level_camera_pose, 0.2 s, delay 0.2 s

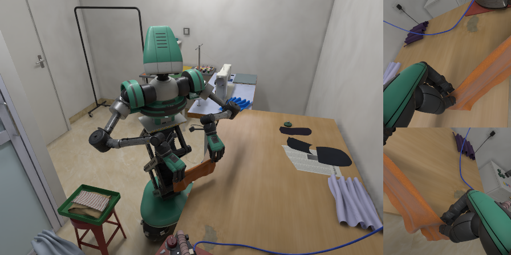R -69 798 873, 2 100 0, 81 -2 -58, 0, tips 14 35 125, 21 50 125, 4 51 126, -13 48 122, -28 49 110. L 108 797 1006, 0 100 0, -41 0 91, 0, tips 16 -36 125, 23 -51 126, 4 -51 127, -12 -47 122, -28 -49 110. Base. Camera 1731, -1 51 86, 100 1 0
R483700468502600500581498442000t500500500i500500500m500500500r500500500l500500500 L527699501500600500459500591000t500500500i500500500m500500500r500500500l500500500 B500500500

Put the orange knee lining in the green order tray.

R483700468501600499581499442000t502520493i498487496m500495497r500499499 L527699502500600500459500591000t501480492i497512495m500509495 B462539380
